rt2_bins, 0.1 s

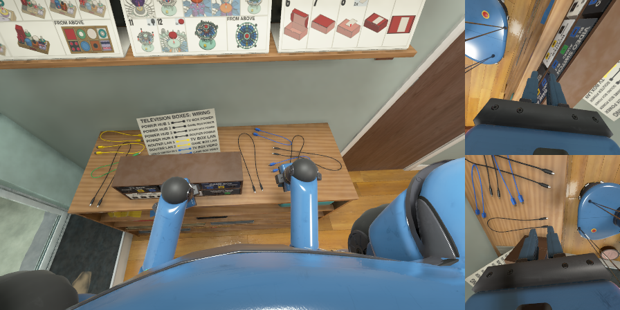R 374 -262 206, 28 0 -96, -96 0 -28, 21. L 369 108 219, 27 0 -96, 95 17 27, 21. Base. Camera 99 -12 919, 52 -9 -85, -17 -99 0

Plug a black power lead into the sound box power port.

0 128 128 128 128 128 128 198 128 128 128 128 128 128 198 134 106 124
